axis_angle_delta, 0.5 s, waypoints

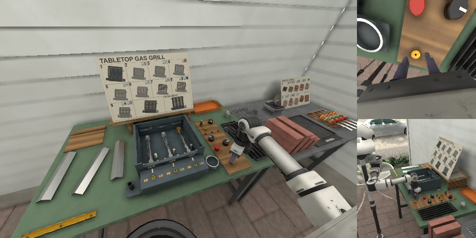R 505 -416 906, 0 -1 -100, 49 -87 1, 42. Base. Head -19 38. Camera 252 -28 1442, 75 -25 -62, -32 -95 0

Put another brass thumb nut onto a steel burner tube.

position: -0.1 0.2 -2.8; rotation: 0.32 -0.15 -0.94 0.5
base: 0.0 0.0 0.0
